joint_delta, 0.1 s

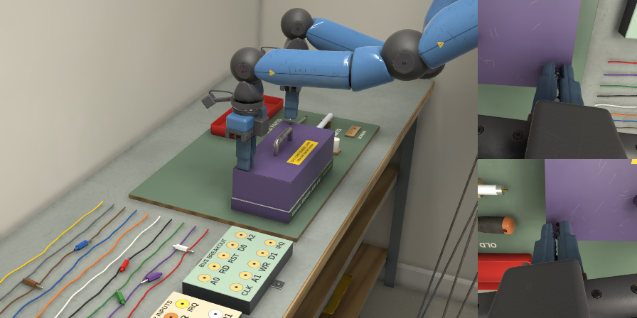R joints 4 12 99 0 -110 -167, 500 -248 149, 0 0 -100, 30 95 0, 8. L joints -23 46 40 0 -85 167, 633 -17 132, 0 0 -100, 59 81 0, 8. Torso joints 819. Base. Camera 788 1435 873, -9 -89 -45, -100 8 2

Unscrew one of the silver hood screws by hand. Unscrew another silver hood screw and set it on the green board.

R500500500500500500492 L500497506500496500512 B500500500
